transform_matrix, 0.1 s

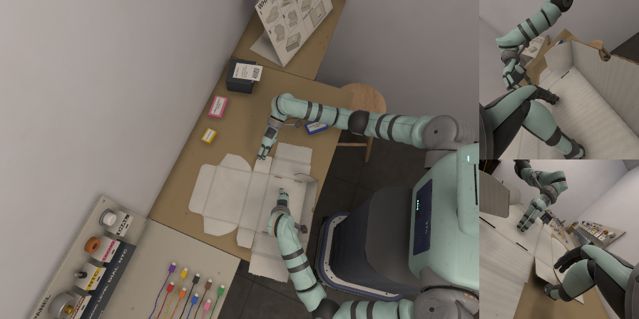R 578 -192 860, 10 35 -93, 28 89 36, 32, tips 13 18 104, 18 62 105, 4 64 105. L 472 -11 833, 1 -3 -100, -17 98 -3, 81, tips 13 10 102, 17 -88 105, 4 -89 105. Base. Camera 480 263 1977, 16 -34 -93, -97 -25 -8
right matrix: -0.954 0.284 0.100 0.578 0.301 0.888 0.347 -0.192 0.010 0.361 -0.932 0.860; gripper: 0.032; thumb: 0.013 0.018 0.104; index: 0.018 0.062 0.105; middle: 0.004 0.064 0.105
left matrix: -0.985 -0.172 0.007 0.472 -0.172 0.985 -0.032 -0.011 -0.001 -0.033 -0.999 0.833; gripper: 0.081; thumb: 0.013 0.010 0.102; index: 0.017 -0.088 0.105; middle: 0.004 -0.089 0.105
base: 0.000 0.000 0.000

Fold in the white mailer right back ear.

right matrix: -0.951 0.287 0.114 0.584 0.309 0.881 0.358 -0.185 0.003 0.376 -0.927 0.842; gripper: 0.040; thumb: 0.012 0.013 0.105; index: 0.018 0.065 0.105; middle: 0.004 0.065 0.105
left matrix: -0.986 -0.169 -0.002 0.472 -0.169 0.985 -0.020 -0.011 0.006 -0.019 -1.000 0.822; gripper: 0.071; thumb: 0.012 0.005 0.103; index: 0.017 -0.090 0.104; middle: 0.003 -0.089 0.106
